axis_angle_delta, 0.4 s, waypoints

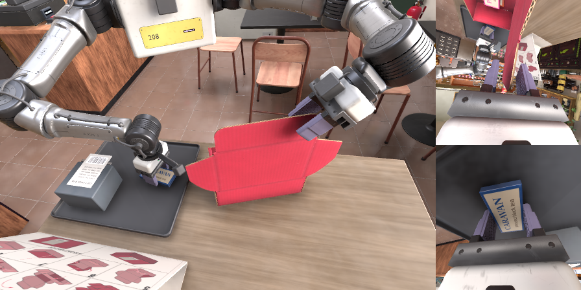R 461 -145 893, -6 -9 -99, 81 -59 0, 52. L 633 195 1136, -11 -70 -71, 99 -10 -6, 35. Camera 917 -16 1434, -68 10 -72, 23 97 -8

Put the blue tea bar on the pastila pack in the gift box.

right position: 1.2 2.1 5.5; rotation: -0.02 0.04 1.00 3.0; gripper: 5.0
left position: 0.0 0.0 0.0
